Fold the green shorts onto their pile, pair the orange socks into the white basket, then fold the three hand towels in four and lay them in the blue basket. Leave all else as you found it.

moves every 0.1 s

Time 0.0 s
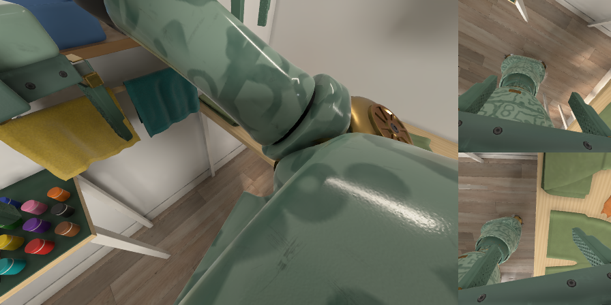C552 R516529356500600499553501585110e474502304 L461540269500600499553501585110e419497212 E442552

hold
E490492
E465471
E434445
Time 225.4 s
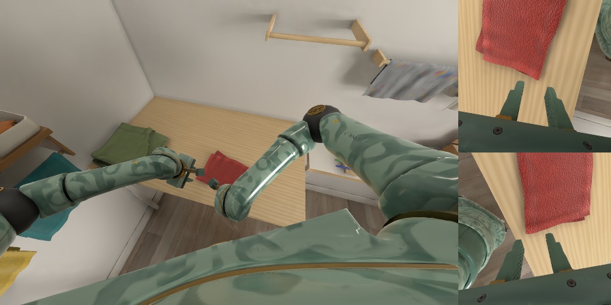C555 R514644294513594531536466587034e562568317 L467644319517594531464535414033e398576265 E486554

R508491512497491501500 L502490500496491499503
R509492514497491501500 L502491499496491500500
R509492515497491502500 L502492499496491500500
R510492517497491502500 L503492499497492499500
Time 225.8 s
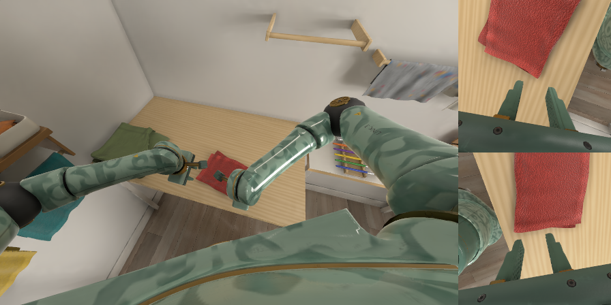C555 R518640300506596528525471593034e574564318 L468640318513595527477530407036e399574267 E486554

R510492518497491501504 L503492499497492499500
R510493519497490501500 L503493499496491499500
R510493520497490501500 L504493499496491499504
R510494521496491502500 L504494499496492500500
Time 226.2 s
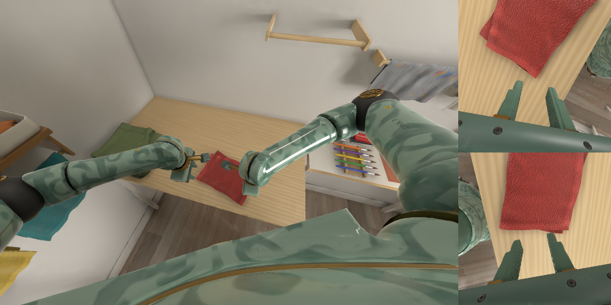C555 R522637308501597524511477597038e586558316 L469637318512596524490525404040e401573270 E486554

R510494521497491502500 L504494499497492500500
R511495521497491501500 L504495499497491499500
R510496520497491501504 L504495499496491499500
R509496521497491501500 L504496498496492499500
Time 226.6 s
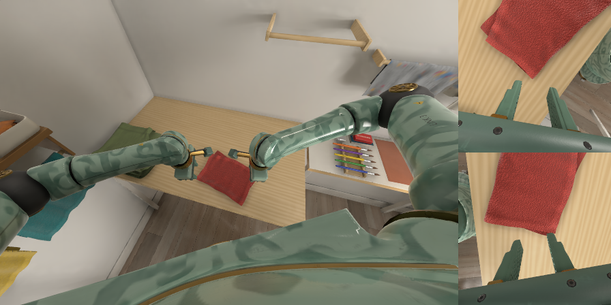C555 R527635318495598518499482598043e596554313 L471635318509598520502520402040e403571272 E486554

R509496521497491501500 L504497498497492499503
R508497519497491501500 L504497498497492499500
R507497518497490502500 L504497498496491500504
R506498518497490502500 L504498499496491500500
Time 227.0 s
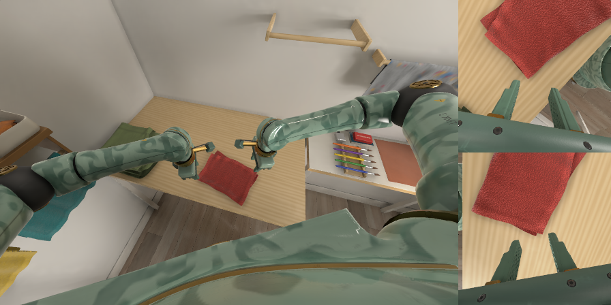C555 R530634325491599513487486598042e601551311 L472634317508598516513515402045e405570274 E486554

R506499517497491501503 L504499498496492499500
R505499515497491501500 L504499498497492498500
R503499513498490501500 L504499498499491498500
R502499513498490500500 L505500497499490498500
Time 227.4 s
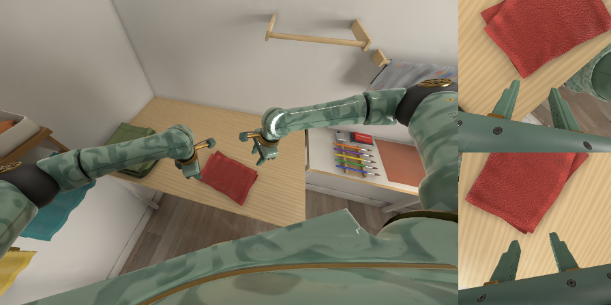C555 R532634333487599506472490595045e602550310 L474633317508599513528510405045e407570275 E486554

R502500513498491500500 L505500496499490498500
R501500513498491500500 L504500496500491498500
R500500513498490500503 L505500496500491498503
R499500513498490500500 L505500495499491498500
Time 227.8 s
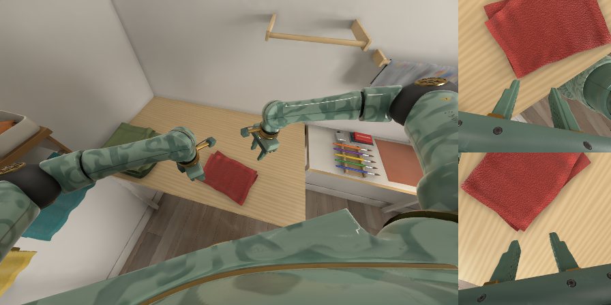C555 R532634339486599501458494591045e600550312 L476634315509599513542508410046e407571275 E486554

R498500513498490500500 L505500495499491498500
R497500513498491500500 L505500495500491498500
R496500513498491501500 L506501494500491497500
R496501513498490501500 L506501493500490497500
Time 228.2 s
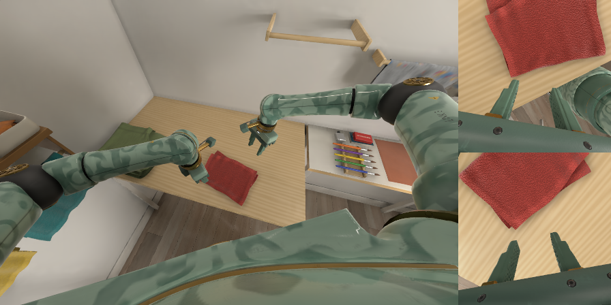C555 R531634345486599495445496584048e596551314 L479634313511599513554505416048e408572275 E486554

R496501513498490500500 L506501493500490498500
R494501513498491500500 L506502493499491498500
R493501513498491500500 L506502492499491498500
R494502512499491500500 L505502492500491498500
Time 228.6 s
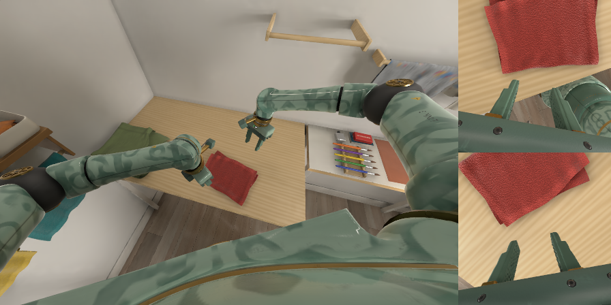C555 R529635351486598489434499575048e589553316 L481635310512598514566503425048e408573274 E486554

R495502510499492500500 L505502493500492498500
R495502509499493501500 L505502494499493498500
R495501507499494500500 L504501495500495498503
R496501505499496500500 L503501496500496499500
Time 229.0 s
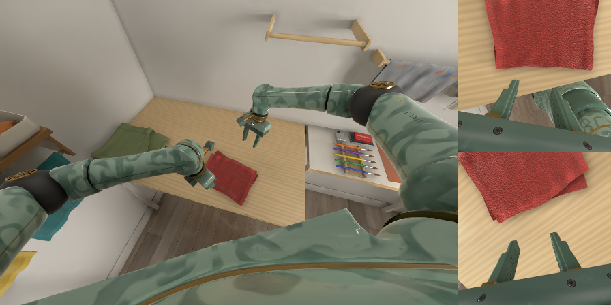C555 R526636355487598486426500567048e583555318 L483636307513598515574501433051e409575274 E486554

R497501503499497500500 L502501497500497500500
R499500502
hold
hold
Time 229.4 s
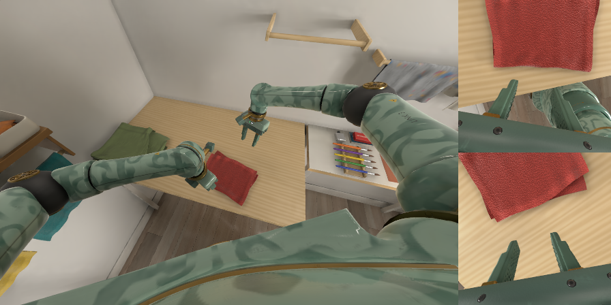C555 R526636356487598484424500565048e581556318 L484636307513598515576501435051e409575274 E486554

hold
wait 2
R497501497501499500500 L502501501500499499500
R494503495 L504503502500498499500
R491505492500498500500 L506505503500498500500
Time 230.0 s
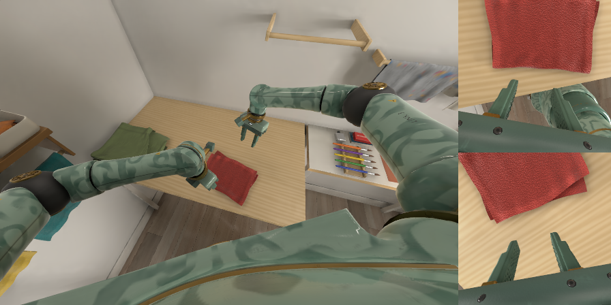C555 R524637355487598485423500564048e581556318 L485637307513598515577500436051e410576274 E486554

R488506490500497500500 L508506505500497500500
R485508488500496500500 L510509506500496500500
R484510487500495500500 L511511507500496500500
R483512487500495500500 L511513507500495500500
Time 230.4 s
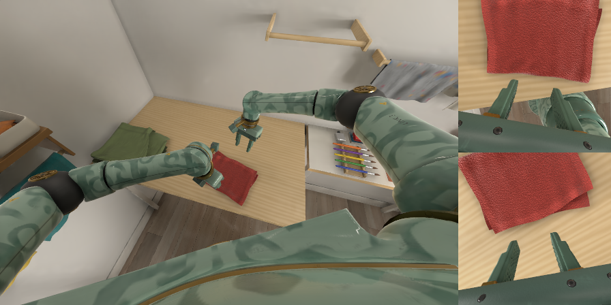C555 R519640351488598484420500561048e578559318 L488640309512598516579500439051e415578275 E486554

R484514487500495500500e487506501 L511514507500495500500
R485515488500495500500 L510515506501495500500
R487516490500494500500 L509516505501494500500
R490517492500494500500 L507516504500494500500
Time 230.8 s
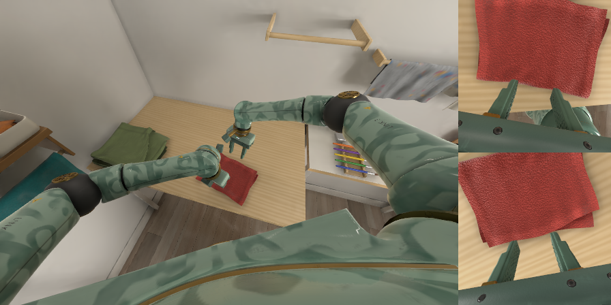C555 R512647345490598483415500553048e572562318 L493648313510598517585500447051e422582275 E486554

R493517493500495500500 L505516502500495500500
R495518496500496501500 L502517501500496500500
R498518498500496500500 L501518501501496500500
R499519499 L500518500
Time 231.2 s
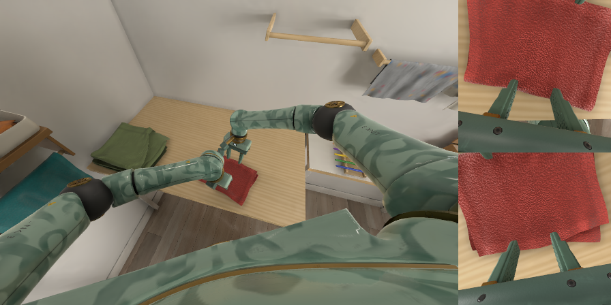C555 R510654343490598482412500548048e567568317 L494654314509598517588500452051e426586274 E486554

R500519499 L500517500
R500517499 L500516499500500500500
R500514500 L500513499
R500511500 L500510499
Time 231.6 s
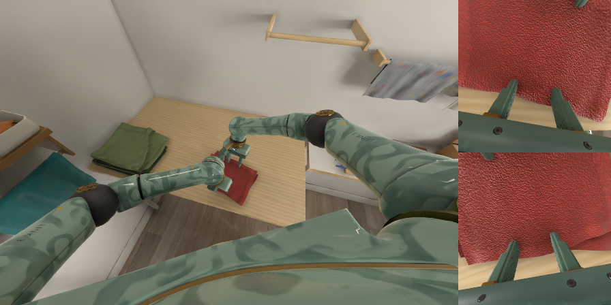C555 R510663343491598482411501546048e564573315 L495662314509598518589500454051e428588272 E486554

R500507500 L500507500500500500497
hold
R500502500501500500503
R500502500500500500503 L499502500
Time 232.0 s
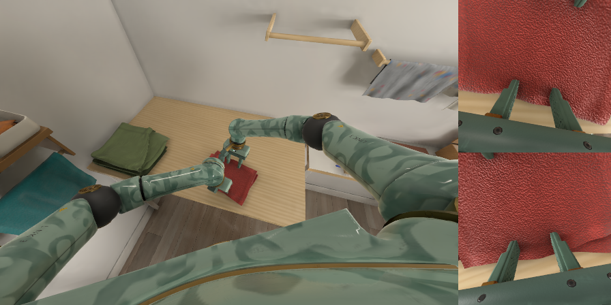C555 R510665343491598483411500546050e563574315 L495664314509598518589500453048e429589272 E486554

hold
R501501500500500500497
R501501500500500500490 L500501500500500500503
hold
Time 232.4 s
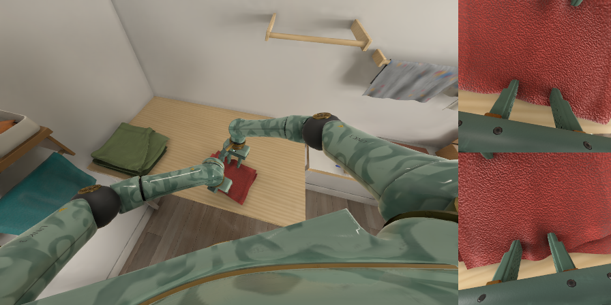C555 R510665344491598482411500546041e563574315 L495664314509598518588500453051e429589272 E486554

R501501499500500500509 L499502500
L499502500500500500497
L499501500500500500490
L499501500500500500490
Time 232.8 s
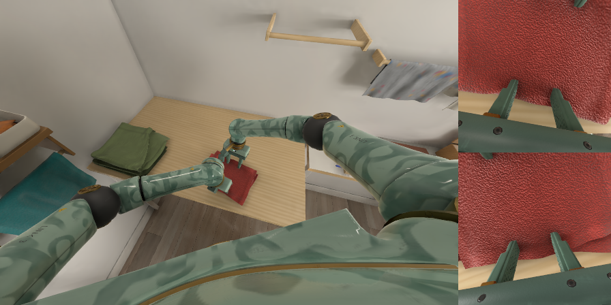C555 R510665343491598483411500546050e563574315 L495664314510598518588500453051e428589272 E486554

L499502500500500501497
R501502500 L499502500500500501509
hold
hold
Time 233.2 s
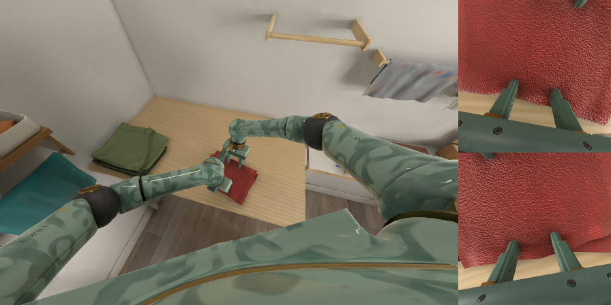C555 R510665344491598482411500546050e563574315 L495664314509598518588500453049e429589272 E486554

R501502500500500500493 L500501500500500500494
hold
hold
L499502500
hold
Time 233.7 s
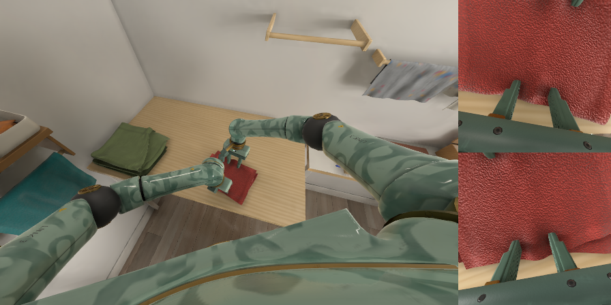C555 R510665344491598483411500546043e563574315 L495664314510598518588500453043e429589272 E486554

hold
L499501500500500500497
L499501500500500500496
L499502500
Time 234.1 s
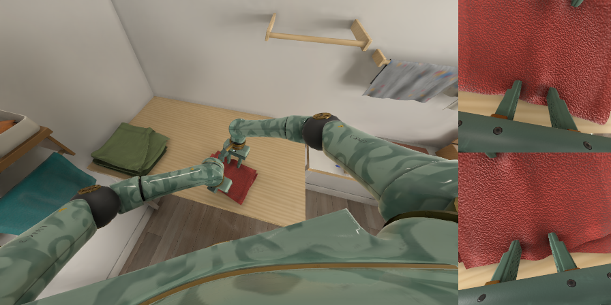C555 R510665344491598483411500546043e563574315 L495664314510598518588500453040e428589272 E486554

L499502500500500501503
hold
R501502499500500500493 L499502500500500500493
hold
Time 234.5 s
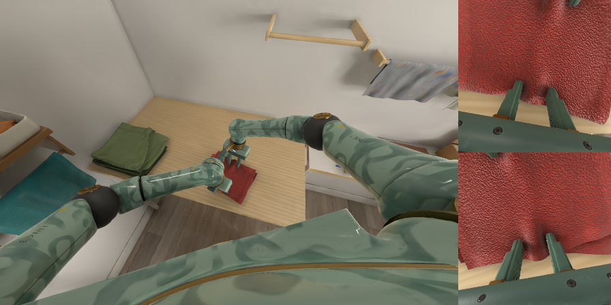C555 R510665343491598483411500546036e563574315 L495664314510598518588500453036e428589272 E486554

hold
hold
R500502500500500500493 L499502500500500501493
hold
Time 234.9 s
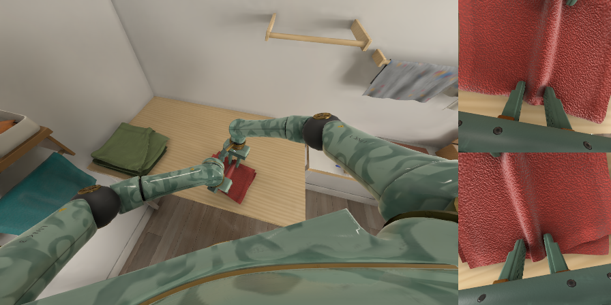C555 R509665344491598483411500546029e563574315 L495664314509598518588500453029e428589272 E486554

R501502500500500500497 L499502500500500500497
hold
R501502500500500500495 L499502500500500500494
hold
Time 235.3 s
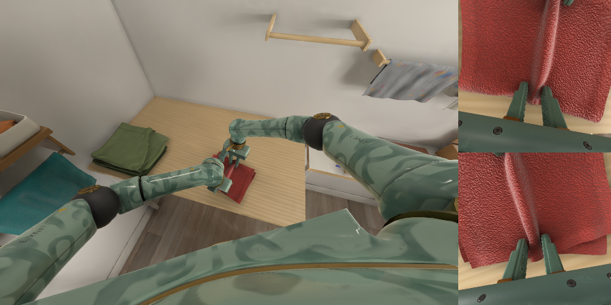C555 R510665344490598483411499546022e563574315 L495664314510598518588500453022e428589272 E486554

hold
hold
R501503499500501500492 L499502500499500501493
hold
hold
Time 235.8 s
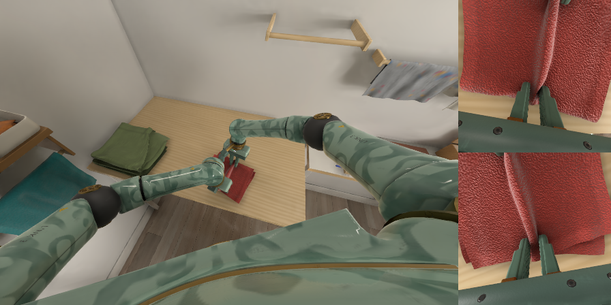C555 R509665344490598483412499547016e563574315 L495664314509598517588500453016e429589272 E486554

hold
R501503499499500499493 L499502500500500500493
hold
hold
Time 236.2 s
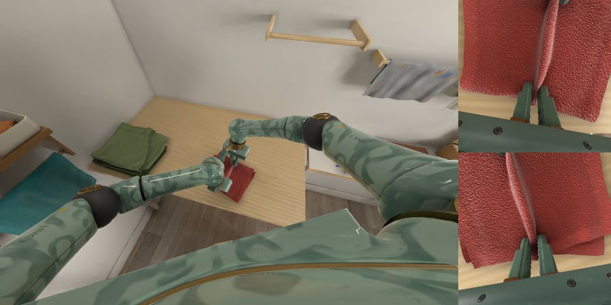C555 R509665344491598482411500546012e563574315 L495664314510598517588500453011e429589272 E486554

R501502499500500500500
R501503499500500500494 L499502499500500501494
L499502499500500501494
R501502500500500500495 L499502500500500500495
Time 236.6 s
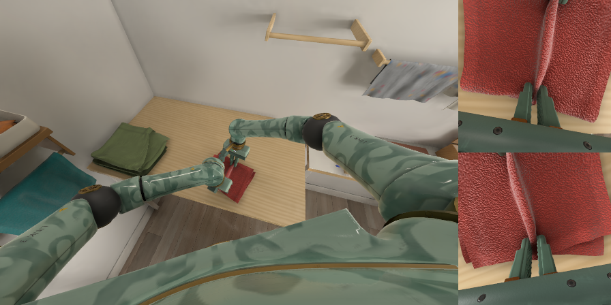C555 R509665343490598483411499546010e563574315 L495664314509598518588500453009e429589272 E486554

R501503500500500500495 L499502500500500500495
R501503500500500499495 L499502500500500500495
hold
hold
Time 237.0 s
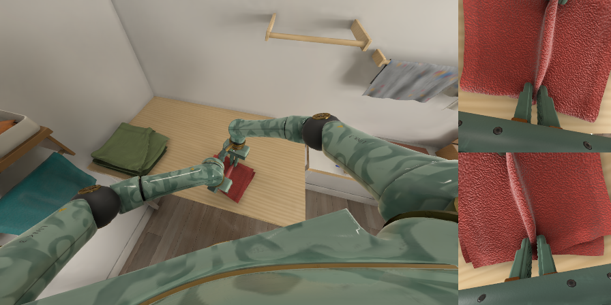C555 R509665344491598483411500546010e563574315 L495664314510598518588500453009e429589272 E486554

R501499499 L499499500
R501494499 L499495500
R501488500 L499489500
R501483500e507487505 L500484499
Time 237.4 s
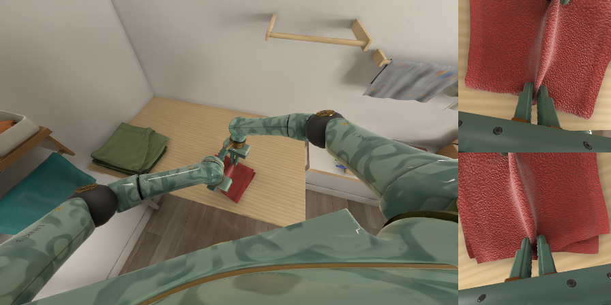C555 R510661343491598483411500546010e564572315 L495660314510598518588500453009e427588272 E486554

R501478500e509484506 L500479499
R501474499e511484506 L500476499
R500471500500501501500e513483506 L500473500500500501500e494486510
R500470500501502503500e515482505 L499471500501501503500e495483511
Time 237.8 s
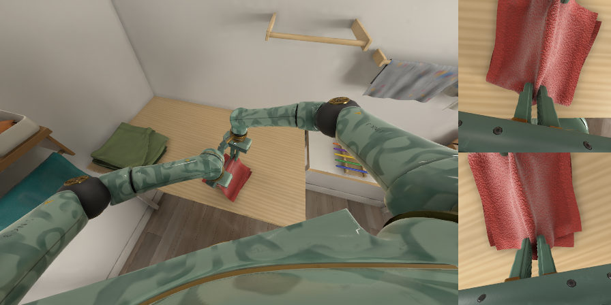C555 R510651343490598483412499547010e569565318 L495651314509598518588500453009e425584275 E486554

R499469499502503504500 L498469500502503504500
R498468498502503504500 L496469499502504504500
R497468497502504504500 L494469499502504504500
R496468497502504505500 L494469500503504505500
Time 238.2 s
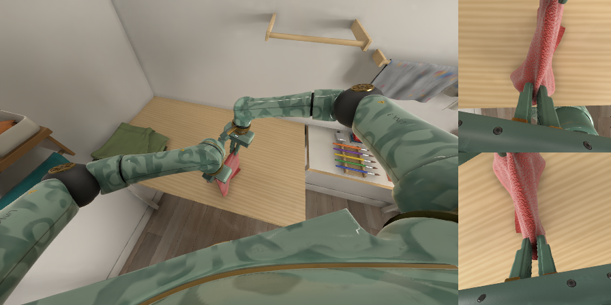C555 R509638343484598487414493551010e577558319 L493638314505598521586507449009e422577279 E486554

R497468496502504505500 L493469499503504505500
R497469496502504504500 L493469499502504505500
R496469497503504504500 L492468500502503505500
R496469497503504504500 L492469501503503504500
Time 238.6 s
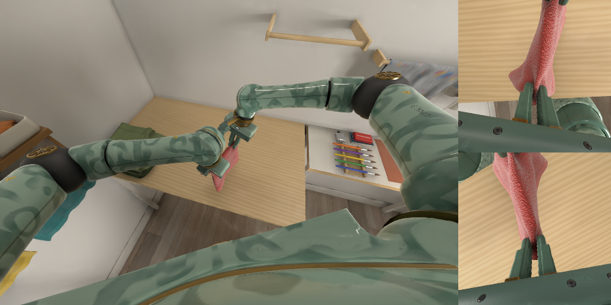C555 R507623341476597493419484556010e583551319 L489623314499597526581516444009e420567283 E486554

R497470498502504504500 L492469501503504504500
R498470499502504504500 L493469501503505504500
R498470499503505504500e508483499 L493470502503506504500
R497470499504506503500 L493470503503506503500
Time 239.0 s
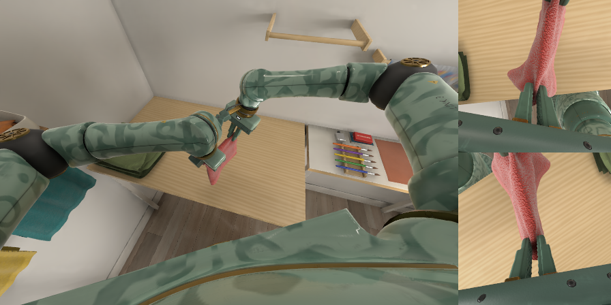C555 R506610341471596499424477561010e588544318 L486610315496595531576523439008e417558285 E486554

R496470500504506502500 L492470504503506502500
R496470501503506502500 L492470504503506503500
R497470501503507503500 L492469504503506503500
R497470500503507503500 L493470504504506503500
